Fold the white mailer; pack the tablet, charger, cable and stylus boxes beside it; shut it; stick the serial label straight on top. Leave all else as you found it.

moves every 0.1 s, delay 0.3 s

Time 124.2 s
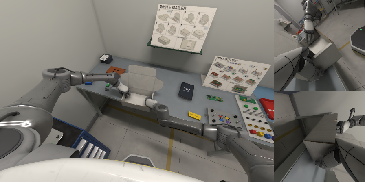C551 R535678369534563570409504541006t518546634i524567634m506568634r489568631e608616277 L474679385502599513404499527004t518456632i524436634m506435632r489436630e405576332 E510550

Rt501517493 L507496498512501497500t496498499i500498501m500496502e493501496
Rt501517493 L506496499511500497500t500496499i500502500m500497502r500499501e479531476
Rt501517493 L503495501512499497500t500495499i500502499r500498501e474546465
Rt501517493i500496499 L501495503519499496500t500494499i500501500e477556456
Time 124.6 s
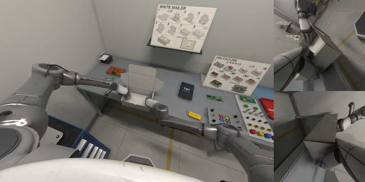C551 R535677369535563570409504541006t518546634i524567634m506568634r489568631e608616277 L474678386505593536403495524007t517457633i525434634m507433633r489434630e400570332 E510550

Rt501517493 L503494504525499494500t500496499i500499500e483565447
Rt501517493 L502495505526499494500t500497499e492563446
Rt501518493 L501496506524500494500t500497499m500499500e502554453
Rt501518493 L501498503516500496500e505535469
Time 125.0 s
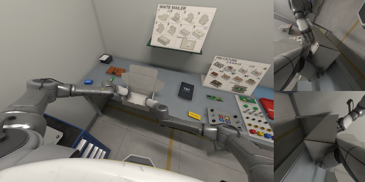C551 R535678369535563569409504542006t518545634i524566633m506567634r489567631e608616277 L475676388508584554403495523010t517459634i525435634m507430635r489433631e390587319 E510550

Rt501517493
Rt501517493
Rt501517493 L501499500
Rt501517493 Lt500497499m500501500
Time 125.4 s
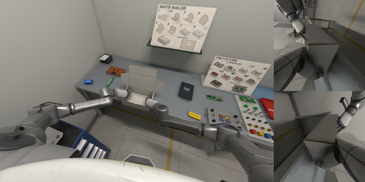C551 R535678369535563570409504541006t518545634i524566634m506568634r489567631e607616278 L476674391513563577402496521011t517459634i525434634m507429635r489433631e388607301 E510550

Rt501517493 Lt500492498i500503500m500502500r500501500
Rt501517493 Lt501487495i499506498m500503499
Rt501517493 Lt501487495m500503499
Rt501517493 Lt501488495i499506498r500501500
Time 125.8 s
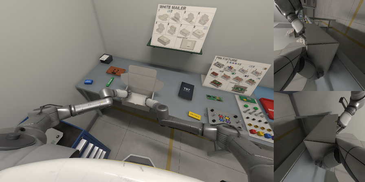C551 R535678369535563569409504541006t518545634i524566634m506568634r489567631e607616278 L476674391513561578402495520011t517459633i525434634m507429635r489433631e388608300 E510550

Rt501517493 Lt501489496r500502500
Rt501517493 Lt500489496
R499502500502499499500t501517493 Lt500489496
R500503507502494499500t501517493 L501501497t500489496r500502499
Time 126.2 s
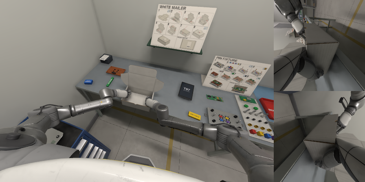C551 R535678369535563570409504541006t518545634i524566634m506568634r489567631e607616277 L475674391513561578402495520006t517457633i524435634m507433634r489434631e388609299 E510550

R502504514503489499500t501518493 L500503496t500488496
R503504513503491499500t501518493m500499500 L501506497t501488496i500504499
Rt502520492m501499500 L503509499t501487495
R503505506t502520492 L504511500t501486495
R502507505t502520492 L503512500t501487495
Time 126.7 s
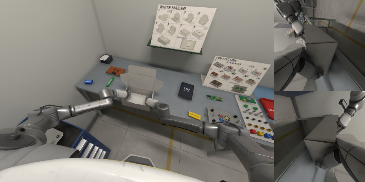C551 R535678373529563572406505533006t517544634i524565633m506566634r489566630e609612282 L475674391513561578402495520007t517458633i524437634m507433634r489435631e389609299 E510550

R502508505t502520492 L503515500t501486495
R502509505t502520491 L502518500t501486495i499503499
Rt502520491 Lt501485495
Rt502520492 Lt501484495
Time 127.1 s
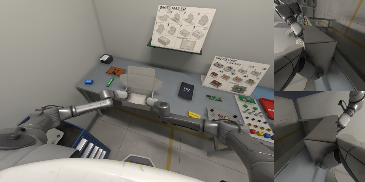C551 R535678374529564571406506533006t517544634i524565633m507566634r489566630e609612284 L475677392513562577402496520008t517459634i525438634m507433634r489435630e390609302 E510550

R502506505505497501500t502520492 L501509501t502484495
R502503505t502520492 L501503501t502484494
Rt502520492 L501502501t502484494
Rt502520492 Lt501484495
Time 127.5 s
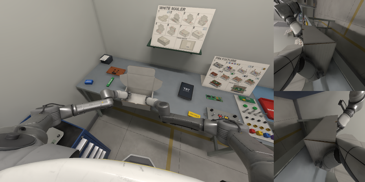C551 R535678374529564571406506533006t517544634i524565633m507566634r489566630e608612284 L475678391512564576402495520009t517461634i524439634m507433634r489435630e390609303 E510550

Rt502520492 Lt501485495
Rt502520492 Lt501485495
R502503505t502523491i500496499m499498499 L502503501t502482494i500504499m500501500
R502500509505496501500t503529486i499492497m499496498r500498500 L503500501503499499500t503473489i499509497m500504499r500502500
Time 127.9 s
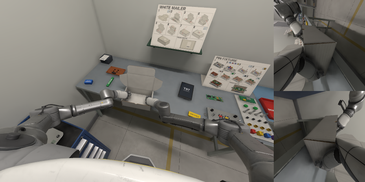C551 R535678373529564571406506533006t517544634i524565633m507566634r489566630e609612283 L475677391512564576402495519009t517460634i524439634m507433634r489435630e390609301 E510550

R502496514505494501500t504530486 L503498503503498499500t503470487i499510496m500505499
R502496515504496501500t504530486i499492497r500497499e498499502 L506498508504501498500t503470487i498512495m500505499
R502497511503500501500t503530486r500496499 L509498513503504498500t503470486r500502499
R503497511503503501500t503530486 L512499520502507499500t503470486
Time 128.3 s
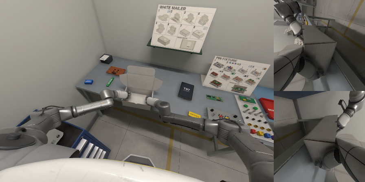C551 R535678375528563572405506531005t518544634i524564633m506566633r489566631e609611283 L475677391510564577402495517006t517459634i524439634m507436633r489437630e390610299 E510550

R504499514502505501500t503530486r500497499 L514500526502509499500t503470486
R504500514502505501500t503530486 L513500526502508499500t504469486
R504501515502504500500t503529486m500495498r500495498 L513503526502507498500t504467485
R501503508502502500500t503529486 L508504513t504468486
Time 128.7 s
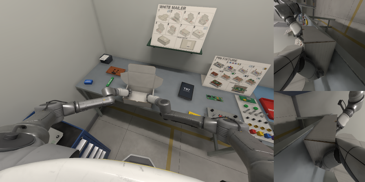C551 R537677380530563572406505534004t518545634i524564633m506566633r489566631e608611284 L478677397513563577402495521005t517460634i523440633m507439633r489439630e393607306 E510550

Rt503529486 Lt504468486
R498500501503500500500t503529486 Lt504468486
Rt503529486 L503503500t504468486
Rt503529486 Lt504469486
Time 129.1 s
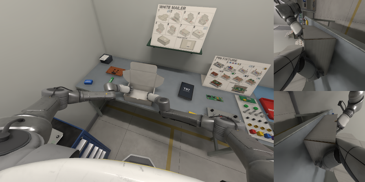C551 R539678383533563570408505539004t518545634i524564633m506566633r489566631e605611285 L481677405518563575404495527005t517460634i523440633m507439633r489439629e398596319 E510550

Rt503529486m500496499 Lt504469486
Rt503529486 Lt502478491i500509496
Rt503529486 Lt501490497i500503499
Rt503529486 Lt500501500i499500500m500499500
Rt503529486 Li499499500r500499500
Rt503529486 Li500498500m500498500r500498500
Rt503529486 Lt500498499m500498500
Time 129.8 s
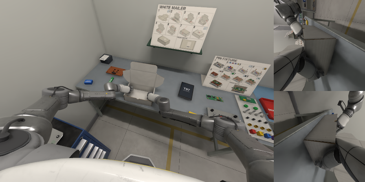C551 R539678384533564570408505539004t518545634i524564633m506566634r489566631e605611286 L481677405518563575404495527006t516462635i524440633m507439633r489439629e399596320 E510550

Rt503529486 Lt500499499i500497500m500497500r500497500
Rt503529486 Lt499504499i500492501m500493501r500493501
Rt503529486 Lt498510499i501487502m500489502r500490501
Rt503529486 Lt498514499i501485502m500488502r500487501
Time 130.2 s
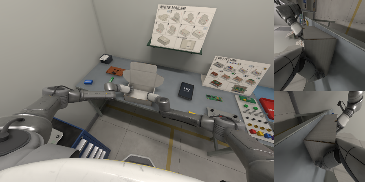C551 R539678384533564570408505539004t518545634i524564633m506566634r489566631e605611285 L482677405519563575404496528011t516465635i523438633m507437633r489437629e399595321 E510550

Rt503529486 Lt498512499i501486501m500488501r500487501
Rt503529486 Lt499509500i501487500m500488501r500489501
Rt503529486 Lt499508500i501488500m500487500r500488500
Rt501524489i499494498 Lt498509500i500489500m500487500r500488500
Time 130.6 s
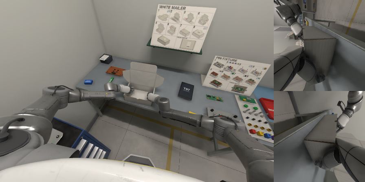C551 R539678383533564570408505539004t518545634i524565633m506566634r489566631e605611285 L482677405520563575404496529033t514474634i524425635m507426634r489426631e399595321 E510550

Rt499513496i500508501m500504500r500498499 Lt498510500i500489500m500488500r500488500
Rt493477504i502541499m501527501r500511501 Lt498511500i500489500m500489500r500489500
Rt489435493i504563488m501558491r500545496 Lt498511500i500489500m500489500r500490500
Rt489425483i500562478m500560484r500567484 Lt498511500i500494500m500489500r500490500
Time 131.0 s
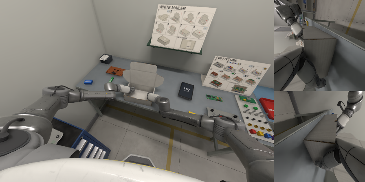C551 R539678383533564570408505539005t518545634i524565633m506566634r489566631e605611285 L482677405520563575404496529061t513486634i525409635m507409635r489410631e399595320 E510550

Rt493446479m499544480r500558478 Lt498510500i500493500m500490500r500490500
Rt497474485 Lt499506500i500496500m500493500r500491500
Rt498478486i500505496m500509493r500510492 Lt499506499
Rt499492493r500504496 Li500497499
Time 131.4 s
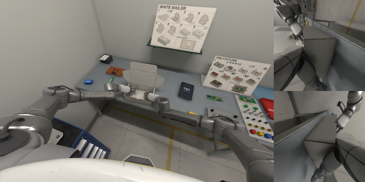C551 R538678384533563571408504539104t509488631i527626623m507620627r489611627e605612285 L482677405520563575404496529090t510501634i525395636m507394635r489396632e400595320 E510550

R500494498t500498498i500498502m500497503r500497503 L498496497
R498474493500501500500t500503502i500495505m500495505r500495505 L496477492500499500500i500498500
R496456487496504503500m500495505r500495505 L494458486495496500500
R495453480489510509500t500504503i500495505m500495505r500495505e519466517 L492452480486491501500i499500500
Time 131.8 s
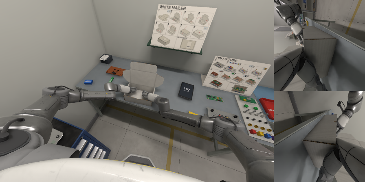C551 R538678384533563571408504539104t506461615i525642612m506642613r488642610e604612285 L482677405520562576404496528104t509509633i525390635m507388635r489387632e400595320 E510550

R494457477483514513500t501505503i500495505m500496504r500496504 L491457478479487501500
R495461477479516515500t500504503r500497502 L492461479475484501500i500499500
R501469479478512514500t500501500i500499501 L489463479477486501500e487465507
R515482484479500510500t499505503i500496502m500497501 L478462477486492501500
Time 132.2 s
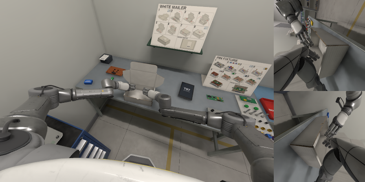C551 R537661377533573560412501548104t506465618i525636618m506635620r489635616e614599290 L478661398512573567402498519104t509510633i525388635m507387635r489387632e387586317 E510550

R532493486482491508500t500501502i500499500m500499500 L469460476
R546496484486490507500 L465459475
R555497481490492506500m500501499 L465460474
R558498481491494505500i500501500 L465460475
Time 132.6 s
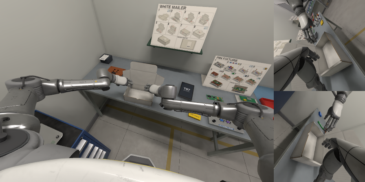C551 R538651368525591534417501556104t506468620i525632621m506632622r489633617e620588292 L472647389502588548400500503104t509510633i525388635m507387635r489387632e380575316 E510550

R556499482492494504500m500501500 L466462477
R550500487492495503500e512446499 L470467480
R545501492493495503500e502449508 L473472482
R542501500493496502500e498465508 L474475483
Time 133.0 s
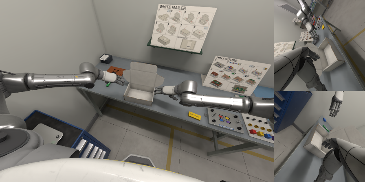C551 R559651361513597522411502545104t506469622i525632621m506632621r489633617e636569284 L456629379502588548400500503104t509510633i525389635m507387635r489387632e366557305 E510550

R536502510493496502500e497493505 L473478482
R529503516493496503500 L474481482
R527504522493495503500 L473482481
R525508535493494503500 L465485476
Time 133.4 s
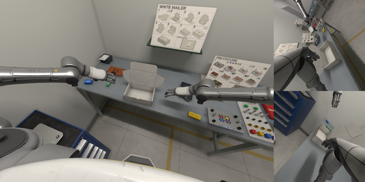C551 R580652357508599513407502537104t506469622i525633621m506633622r489633617e639550284 L444616371502588548400500503104t509510633i525389635m507387635r489387632e358540293 E510550

R519509543494495503500 L457488472
R509506528496497502500 L452494470
R502501509 L451499468
L451502466
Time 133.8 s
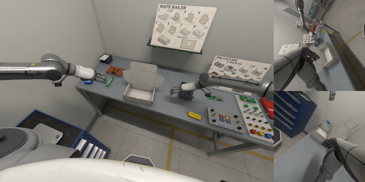C551 R591654368502600504404501529104t506469622i525633621m506633622r489633617e635560288 L431608362501588548400500503104t509510633i525389635m507387635r489387632e354526279 E510550

L451505466
L451506468
L454506471
L471504482
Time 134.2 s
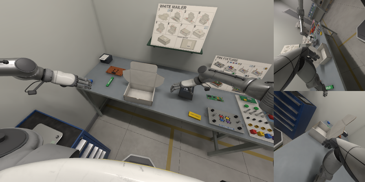C551 R594656375500600500404500526104t506469622i525633621m506633622r489633617e629566294 L410608348502588548400500503104t509510633i525389635m507387635r489387632e355513261 E510550

L490501493
hold
hold
hold
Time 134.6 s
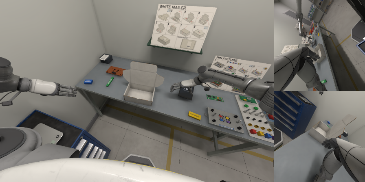C551 R594656375500600500404500526104t506469622i525633621m506633622r489633617e629566295 L393610338502588548400500503104t509510633i525389635m507387635r489387632e356508252 E510550

hold
L499499498
R501499499
L500499498
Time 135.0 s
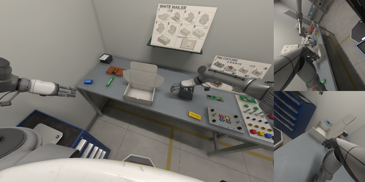C551 R594656375500600500404500527104t506469622i525633621m506633622r489633617e628566295 L392610337501588547400500503104t509510633i525389635m507387635r489387632e356508252 E510550

L501499498
R501499498
hold
B502501499
B510502495
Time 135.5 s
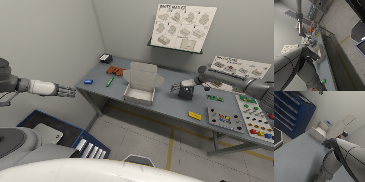C551 R594656375500600500404500527104t506469622i525633621m506633622r489633617e628566295 L392610337501588547400500503104t509510633i525389635m507387635r489387632e356508252 E510550

B521504489
B531506483
B539508478
B545509475
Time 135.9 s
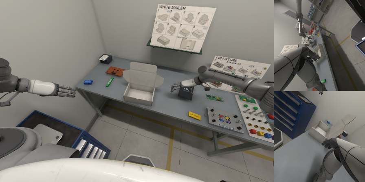C551 R594655376500600501404500527104t506469622i525633621m506633622r489633617e629566296 L392610337501588547400500503104t509510633i525389635m507387635r489387632e356508253 E510550

B548509474
B548509474
B546509475
B540508478
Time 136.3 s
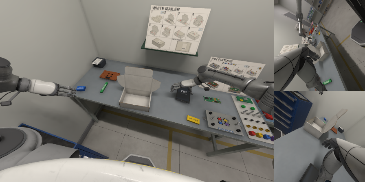C551 R594656375500600500404500527104t506469622i525633621m506633622r489633617e628566295 L392610338501588547400500503104t509510633i525389635m507387635r489387632e356508252 E510550

B533506482
B523505487
B513503493
hold
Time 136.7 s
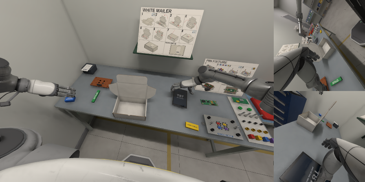C551 R594656374500600500404500527104t506469622i525633621m506633622r489633617e629565293 L392610336501588547400500503104t509510633i525389635m507387635r489387632e356508251 E510550

hold
hold
L501500501
hold
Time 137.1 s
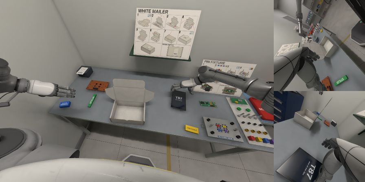C551 R594656374500600500404500527104t506469622i525633621m506633622r489633617e629565293 L392610336501588547400500503104t509510633i525389635m507387635r489387632e356507250 E510550

hold
hold
hold
R503519496500501500500
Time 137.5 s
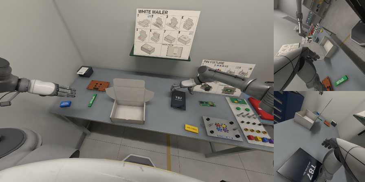C551 R594656375500600500404500527104t506469622i525633621m506633622r489633617e628566294 L392610337501588547400500503104t509510633i525389635m507387635r489387632e356508252 E510550

R506540496500503500500 L501499499
R506549497
R504545498e477531508
R501532498
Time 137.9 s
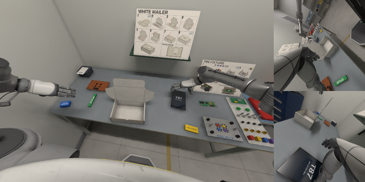C551 R595659375500600500404500527104t506469622i525633621m506633622r489633617e628568295 L392610337501588547400500503104t509510633i525389635m507387635r489387632e356508252 E510550

R500516498
R500506498
hold
hold
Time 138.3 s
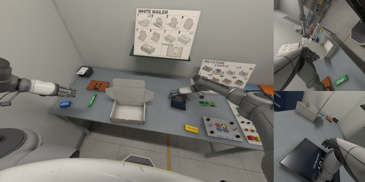C551 R596678374500600500404500529104t506469622i525633621m506633622r489633617e620581296 L392610337501588547400500503104t509510633i525389635m507387635r489387632e356508251 E510550

hold
hold
hold
hold
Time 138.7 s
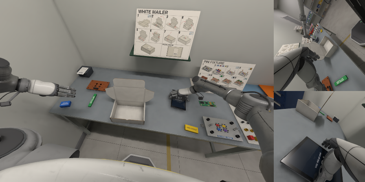C551 R596680374500600500404500529104t506469622i525633621m506633622r489633617e619582297 L392610337501588547400500503104t509510633i525389635m507387635r489387632e356508252 E510550

R501498499
hold
hold
hold
Rt500504503i500496503m500496503r500497503
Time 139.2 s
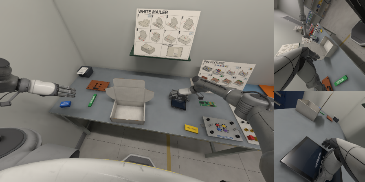C551 R596679374500600500404500529104t506469622i525633621m506633622r489633617e619582297 L392610337501588547400500503104t509510633i525389635m507387635r489387632e356508252 E510550

Rt501506504i500494504m500495504r500496504
Ri500494504m500495504r500495504
Ri500495504m500495504r500494504
Ri500496503m500495504r500494504
Rt500501500i500496503m500494504r500495504
Rt500503500i500495503m500494503r500495503
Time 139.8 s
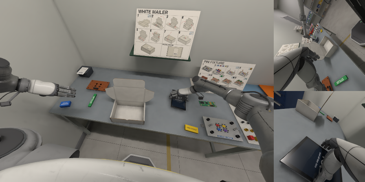C551 R596679374500600500404500529104t507474625i525627625m506628626r489629621e619582297 L392610337501588547400500503104t509510633i525389635m507387635r489387632e356508252 E510550

Rt501505501i500495503m500494503r500495503
Ri501500500m500499500r500495503
Rt501505502i500501499r500496503
Rt500505503m500501499r500501500
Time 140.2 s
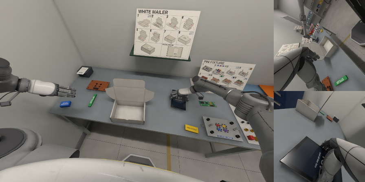C551 R596679374500600500404500529104t507477626i525622629m506622630r489622626e619582297 L392610337501588547400500503104t509510633i525389635m507387635r489387632e356508252 E510550

Rr500500499
Rt500506502i500496502m500497501r500496501
Rt499522504i499487505m500491502r500494502
Rt500538504i499478506m500486502r500492502
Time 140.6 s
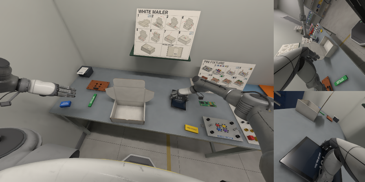C551 R596679374500600500404500529104t508483629i525622629m506621630r489621628e619582297 L392610337501588547400500503104t509510633i525389635m507387635r489387632e356508252 E510550

Rt500543503i499477505m500486502r500491502
Rt500543503i499476505m500485502
Rt500543503
Rt500543503i499477505
Rt500543503
R501496499t500543503
R501491499t500543502
R500480499t499542502
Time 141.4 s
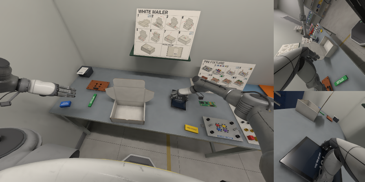C551 R596679374500600500404500529104t508485630i525619630m506619631r489619628e619582297 L392610337501588547400500503104t509510633i525389635m507387635r489387632e356508252 E510550

R500467498t499542502i499477505
R500456498t499541502r500490503e518470496
R500450498t499541502e517466497
R500459499t499541502e511475498
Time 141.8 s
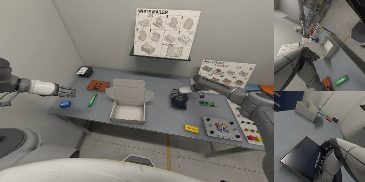C551 R596674374500600500404500529104t508486631i525620630m506620631r489620627e621579296 L392610337501588547400500503104t509510633i525389635m507387635r489387632e356508251 E510550

R500480499t499541502r500489503
R500495499t499540502
Rt498540502
Rt498540502
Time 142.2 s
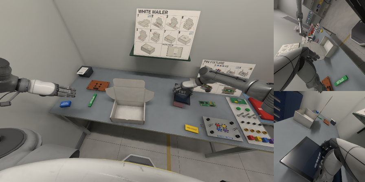C551 R596656374501600500404500529104t508486631i525620630m506620631r489620628e630565293 L392610337501588547400500503104t509510633i525389635m507387635r489387632e356508252 E510550

Rt498540502
Rt498540502r500488503
Rt498540502
R497498496500501500500t498540502m500484503
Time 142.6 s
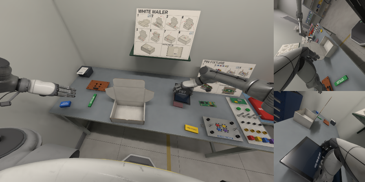C551 R596656374500600500404500529104t508486631i525620630m506620631r489620628e630566293 L392610337501588547400500503104t509510633i525389635m507387635r489387632e356508251 E510550

R483497482501503500500t498539502
R469495466502505501500t498539502
R462494456502505501500t497539501e519477482
R461494455502505501500t497539502e513473489
